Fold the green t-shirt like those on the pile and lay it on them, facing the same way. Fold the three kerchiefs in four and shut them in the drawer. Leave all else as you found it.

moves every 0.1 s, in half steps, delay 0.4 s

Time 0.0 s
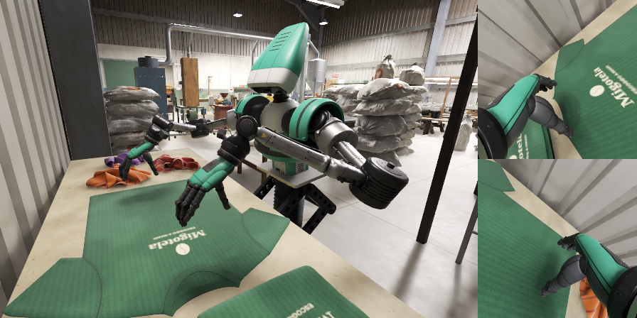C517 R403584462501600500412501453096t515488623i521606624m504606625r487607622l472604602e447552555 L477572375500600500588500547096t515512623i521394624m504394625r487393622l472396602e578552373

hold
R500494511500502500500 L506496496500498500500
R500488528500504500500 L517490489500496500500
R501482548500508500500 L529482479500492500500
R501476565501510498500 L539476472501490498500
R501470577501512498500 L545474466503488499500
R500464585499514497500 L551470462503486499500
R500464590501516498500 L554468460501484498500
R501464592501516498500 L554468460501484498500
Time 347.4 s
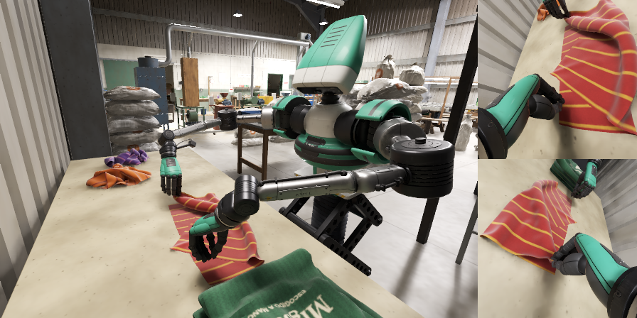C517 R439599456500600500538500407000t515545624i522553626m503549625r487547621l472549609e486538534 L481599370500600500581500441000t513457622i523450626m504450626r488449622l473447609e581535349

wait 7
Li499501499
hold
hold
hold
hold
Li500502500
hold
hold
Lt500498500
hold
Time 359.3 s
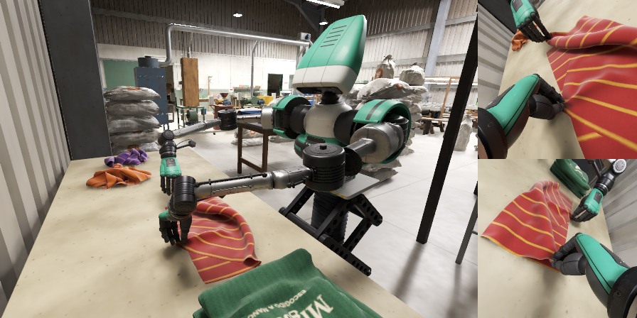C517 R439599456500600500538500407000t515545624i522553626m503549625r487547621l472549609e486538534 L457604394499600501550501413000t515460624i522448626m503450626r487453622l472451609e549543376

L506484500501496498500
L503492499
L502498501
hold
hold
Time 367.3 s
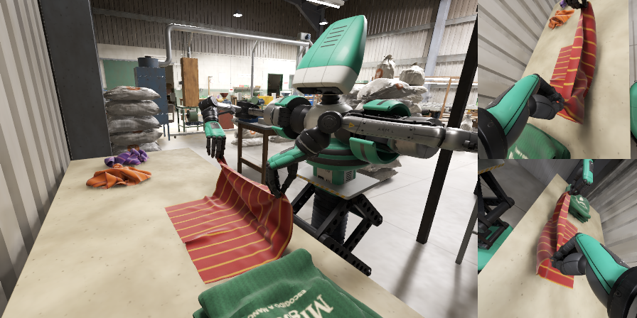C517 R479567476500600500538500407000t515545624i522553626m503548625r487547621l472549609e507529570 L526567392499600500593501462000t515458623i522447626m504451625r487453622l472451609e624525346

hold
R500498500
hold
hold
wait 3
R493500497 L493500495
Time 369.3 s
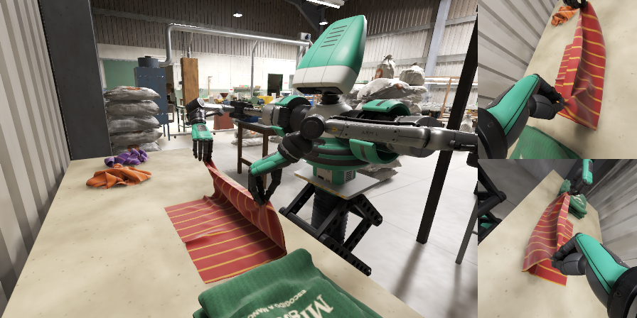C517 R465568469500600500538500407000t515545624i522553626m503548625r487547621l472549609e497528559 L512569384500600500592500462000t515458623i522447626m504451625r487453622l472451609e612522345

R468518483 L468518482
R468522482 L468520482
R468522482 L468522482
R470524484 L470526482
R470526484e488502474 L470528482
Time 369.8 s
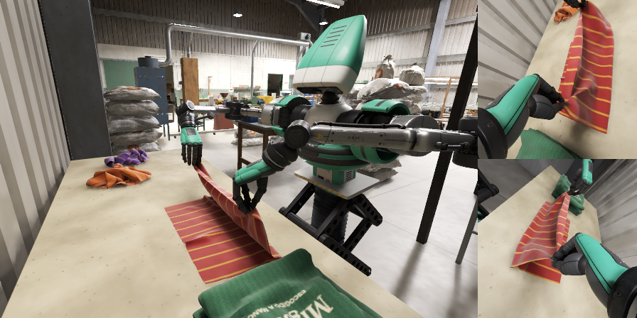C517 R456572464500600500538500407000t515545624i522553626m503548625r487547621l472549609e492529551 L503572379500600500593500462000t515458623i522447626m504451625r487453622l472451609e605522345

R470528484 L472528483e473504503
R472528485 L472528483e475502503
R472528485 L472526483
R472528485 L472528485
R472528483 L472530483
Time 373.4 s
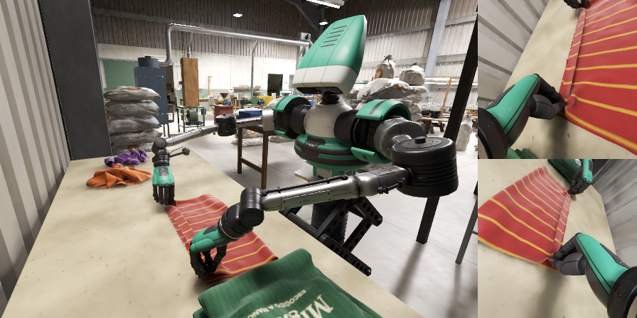C517 R433606451500600500538500407000t515545624i522553626m503548625r487547621l472549609e484542523 L480606366499600500593501462000t515458623i522447626m504451625r487453622l472451609e582534349

R491492495 L488492491
R491496495 L488496491
R491500496 L488500491
R489504496 L488504493
R491506495 L488506493
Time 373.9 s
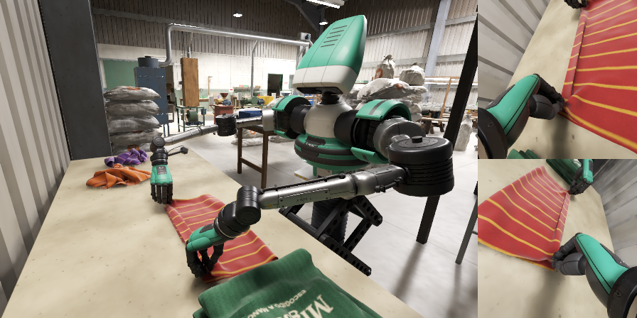C517 R431605450500600500538500407000t515545624i522553626m503548625r487547621l472549609e484542520 L478604365499600500593500462000t515458623i522447626m504451625r487453622l472451609e580534350

R493508495 L489508494
R493508497 L493508495
R494506498 L495506496
hold
R500500500 L501500498
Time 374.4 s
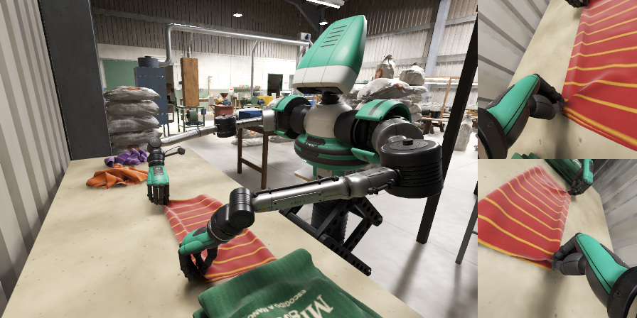C517 R429606448500600500538500407000t515545624i522553626m503548625r487547621l472549609e484543515 L474605363500600500593500462000t515458623i522447626m504451625r487453622l472451609e577536351

R499500502
L500500500
L500500500
Rt505537479i497475488 Lt505465480i497525488
Rt503523488i498486494m501500498r500507501l498507502 Lt503478489i498514494m501501497r499493501l498493501
Rt501495498i499507499m501512500r499518502l498517502 Lt501504499i499491500m500489499r499483501l498483502
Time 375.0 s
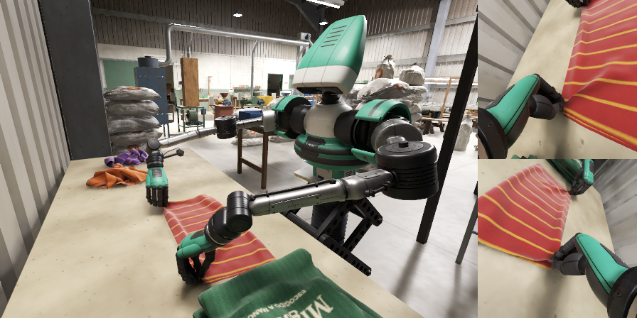C517 R428607448500600500538500407000t515545624i522553626m503548625r487547621l472549609e484544513 L474606363499600500593501462000t515458623i522447626m504451625r487453622l472451609e576537351

Rt500474501i499522499m501523502r500526501l500526501 Lt500524501i499480499m500476501r499476500l500476501
Rt501469500i499521499m501526500r500518500l501519499 Lt500528502i499477499m500474501r500478499l502478499
Rt500474501i500519499r502508498 Li500482499m500482500r501487499
Rt500490499i500507499m500508499r501507499l502506499 Lt500508500i500493499m500493499r501493499l501493498
Rt500499500i500502500m500501500 Li500499500m500499500r501497500
Ri500499500
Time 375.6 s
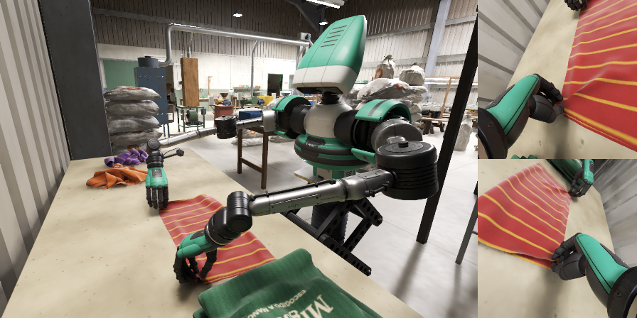C517 R428607448500600500538500407030t515525625i521571626m504570626r487571623l471573610e484544513 L474606362499600500593501462030t515476624i521430626m504430626r486430622l471428611e576537351

Rr500501500
hold
hold
hold
hold
hold
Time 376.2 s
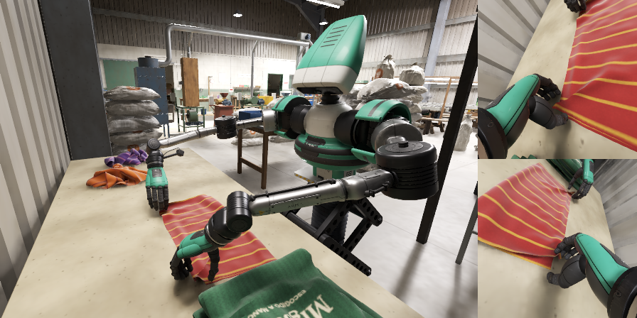C517 R428607448500600500538500407046t515517624i521577625m504577625r488577622l473579609e484544513 L474606362499600500593501462045t515484624i521423626m504423625r487423622l472421609e576537351

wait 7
R500496500 L500498500
R500486500 L500486500
R500472500e496482509 L500472500
R502462501500502500500e496476516 L502460501500498500500
R502456501500506500500e498476523 L504456501501496498500
R504452501500516500500 L503452503500490500500
R507456503500526500500 L509458505500484500500e513464494
R513458505500530500500 L514458508500480500500
R517460506498530499500 L518460509500480500500
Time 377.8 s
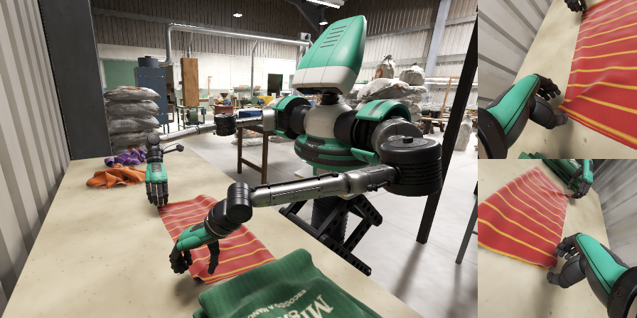C517 R428599448499600500536500407046t515517624i521577625m504577625r488577622l473579609e483539516 L474599362500600500593500464045t515484624i521423626m504423625r487423622l472421609e578533351

R521462506498530499500 L522464510500482500500
R523464507500530500500 L525466512500482500500
R525466507500528500500 L527468513500480500500
R528468506498528499500 L529468513500480500500
R529470507498530499500 L529470513501482498500
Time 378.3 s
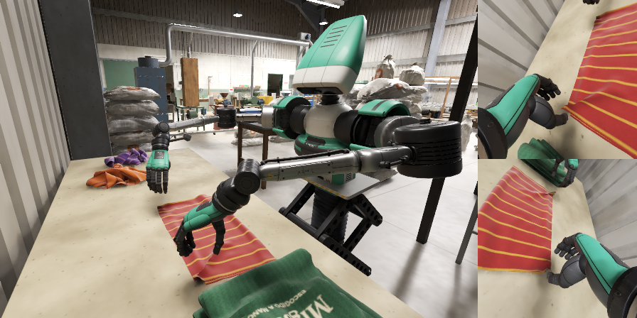C517 R431588449500600500510500400046t515517624i521577625m504577625r488577622l473579609e485533532 L478588364499600500598500480045t515484624i521423626m504423625r487423622l472421609e584525349

R529470507500530500500e516476538 L527470513501482498500
R526468505500530500500e517474534 L525472512500482500500
R526470505499530497500e513480527 L524472511500482500500
R526470505499530497500e515480527 L522470510501484498500
R526472505500530500500 L521472508501486498500
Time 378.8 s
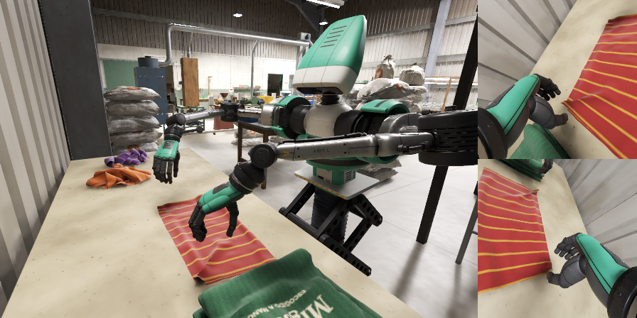C517 R439580451499600500482500402046t515517624i521577625m504577625r488577622l473579609e489527544 L485580368500600500600500498045t515484624i521423626m504423625r487423622l472421609e591519347

R525470501500530500500 L521470508500488500500
R527474502500530500500 L521472508498488499500
R527474502500528500500 L521474506500488500500
R528474500500528500500 L521474506500488500500
R530474499501530498500 L521474506501488498500e514482503
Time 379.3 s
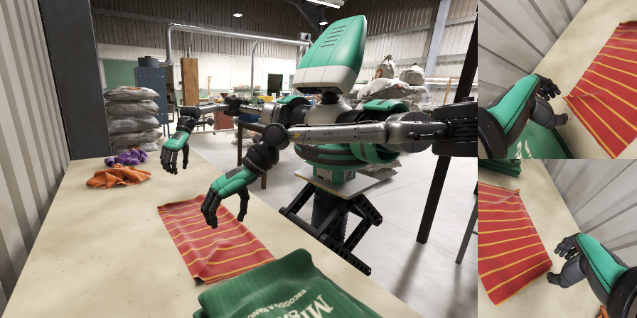C517 R445572452500600499455499411046t515517624i521577625m504577625r488577622l473579609e493522551 L491572370499600500599501513045t515484624i521423626m504423625r487423622l472421609e597516347

R530474499501530498500 L519474507501488498500e512484502
R528478500500528500500 L519478507500488500500
R526482499500524500500 L518480505500490500500
R522486500500518500500 L514484503500492500500
R515488499500514500500 L510490502500494500500
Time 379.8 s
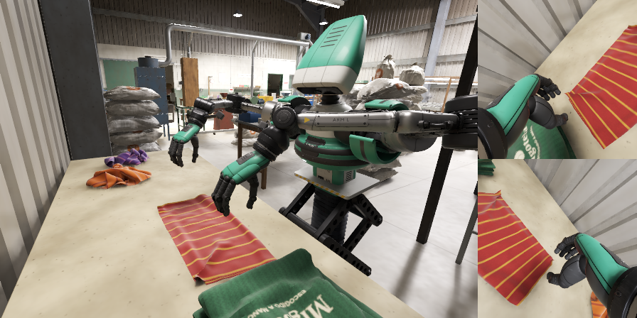C517 R453565452500600500432500427046t515517624i521577625m504577625r488577622l473579609e494519553 L497565372500600500597500524045t515484624i521423626m504423625r487423622l472421609e601513347

R507492498 L506494502
R503498499501502498500
hold
hold
L500500500
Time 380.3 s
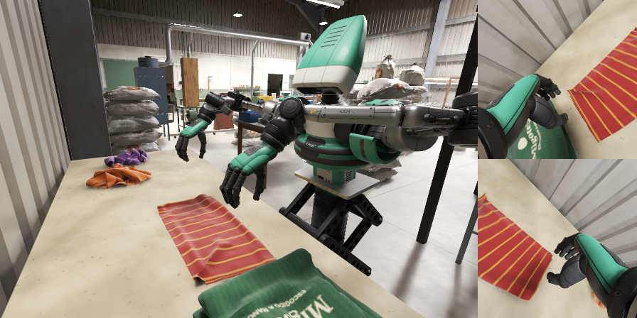C517 R458561452499600499421499438046t515517624i521577625m504577625r488577622l473579609e495517552 L501562373499600500595501531045t515484624i521423626m504423625r487423622l472421609e603513347

hold
B500499500
B500495500
B501489500
B501482500
B501476500
B501471501
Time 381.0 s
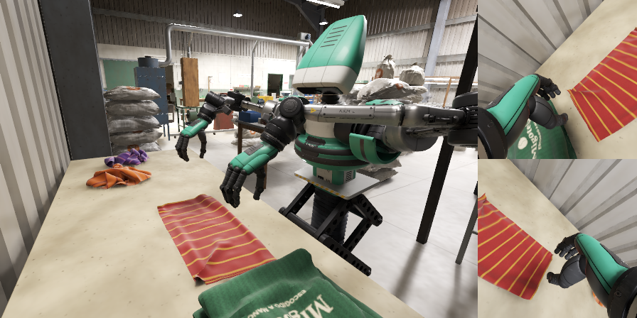C517 R458561453500600500421500438046t515517624i521577625m504577625r488577622l473579609e494517553 L500562373499600500595501531045t515484624i521423626m504423625r487423622l472421609e603513348

B502466501
B502460501
B502455500
R499500504 B502451500
B503447501
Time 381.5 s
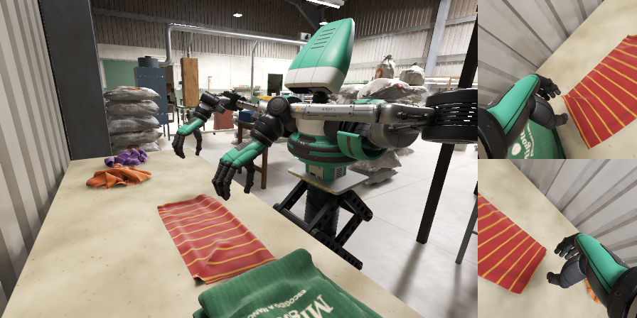C517 R451561465500600500421500438046t515517624i521577625m504577625r488577622l473579609e487517564 L493562385499600500595501531045t515484624i521423626m504423625r487423622l472421609e596513359

B503443501
B503440501
B503438501
B503436501
B503435500
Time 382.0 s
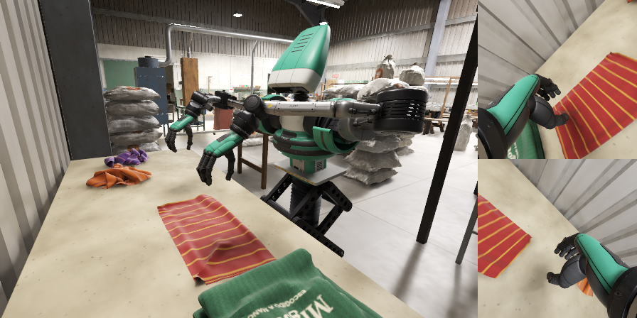C517 R438561485500600500421500438046t515517624i521577625m504577625r488577622l473579609e476517582 L481562406499600500595501531045t515484624i521423626m504423625r487423622l472421609e585513378

B503434500
B503433501
B503433501
B503435501
B503436501
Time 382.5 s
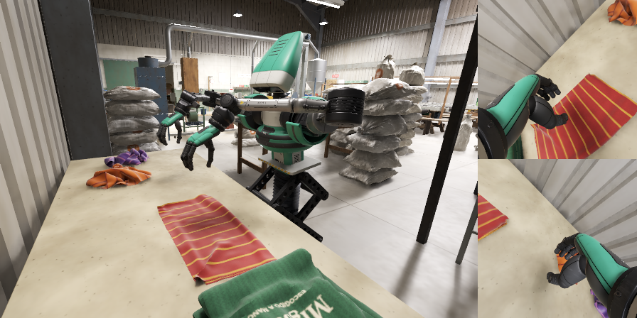C517 R421561515500600500422500438046t515517624i521577625m504577625r488577622l473579609e458517611 L463562435499600500595501531045t515484624i521423626m504423625r487423622l472421609e568513407

B503438501
B503441501
B503444500
B502447500
B502451501
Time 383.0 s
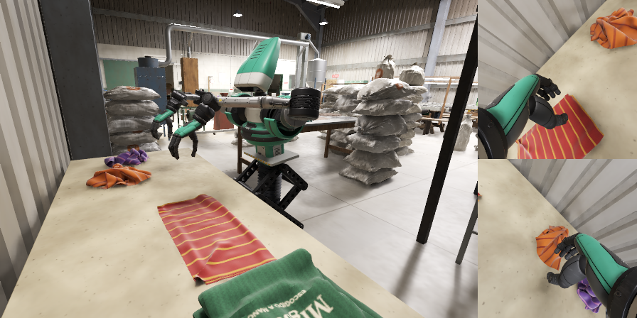C517 R401561548500600500422500438046t515517624i521577625m504577625r488577622l473579609e436517648 L444562469499600500595501532045t515484624i521423626m504423625r487423622l472421609e547513444

B502456501
B502461500
B502466500
B502471501
B501476501
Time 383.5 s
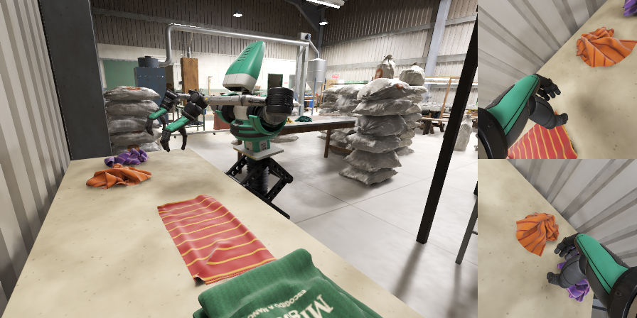C517 R386561572500600499422500437046t515517624i521577625m504577625r488577622l473579609e421517671 L430561493499600500595501532045t515484624i521423626m504423625r487423622l472421609e533513468

B500482500
B500489500
hold
hold
hold
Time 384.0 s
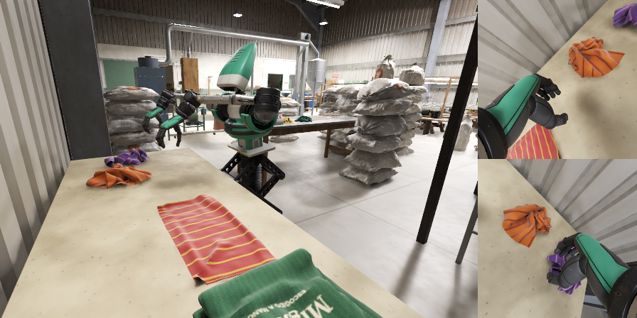C517 R378562584500600499422500437046t515517624i521577625m504577625r488577622l473579609e414517684 L422562505500600500595500532045t515484624i521423626m504423625r487423622l472421609e525513480

hold
hold
R498504493500504500500 L488500491499504502500
R500508478500510500500 L479504477499508502500
R498514465500514500500 L469508465499510502500
